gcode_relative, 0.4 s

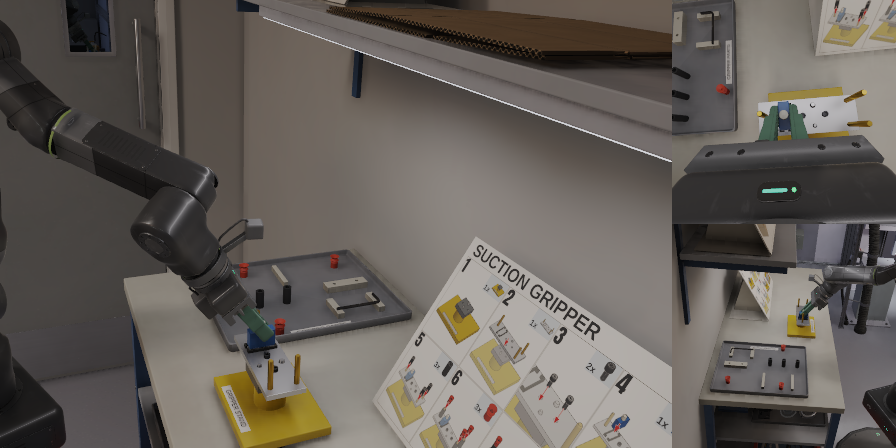R 348 -442 116, 54 -23 -81, -38 -92 0, 15. Base. Camera -212 -1095 644, 68 63 -38, 69 -72 6

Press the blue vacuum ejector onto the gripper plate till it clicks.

G91 G1 X-1.3 Y0.7 Z-0.8 A0.0 B0.0 C0.0 S0.4
